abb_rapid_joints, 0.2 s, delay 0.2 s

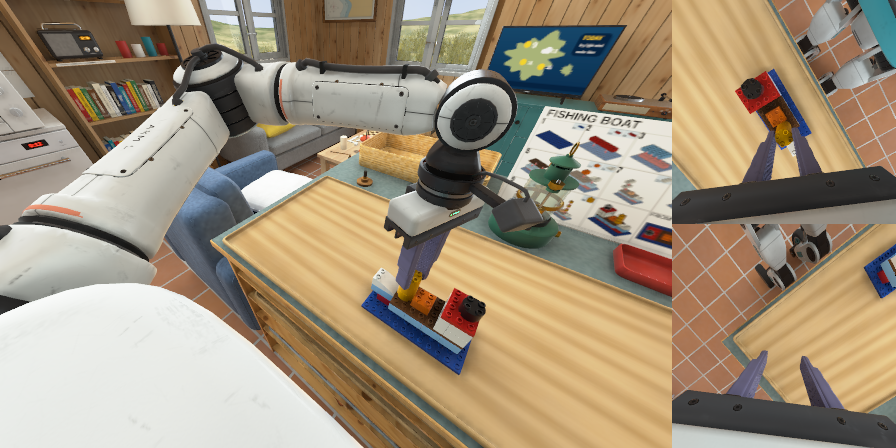R joints 111 70 -92 115 -75 103 -87, 380 -330 139, 0 0 -100, 73 68 0, 60. L joints 108 29 -94 106 107 -90 -38, 403 83 115, 0 0 -100, -91 42 0, 30. Torso joints 275. Base. Camera 138 50 432, 61 45 -65, 59 -80 0
T_ROB_R: MoveAbsJ [111.0,70.4,-91.5,114.8,-75.5,103.4,-87.1], vmax, fine, tool0;
T_ROB_R: g_MoveTo 59.9;
T_ROB_L: MoveAbsJ [108.2,28.6,-93.6,106.4,106.6,-90.4,-37.7], vmax, fine, tool0;
T_ROB_L: g_MoveTo 30.0;
Set_torso [274.7];
Set_base [0.0,0.0,0.0];

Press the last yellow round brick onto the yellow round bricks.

T_ROB_L: MoveAbsJ [108.1,28.4,-93.7,106.3,106.5,-90.4,-37.7], vmax, fine, tool0;
T_ROB_L: g_MoveTo 42.0;
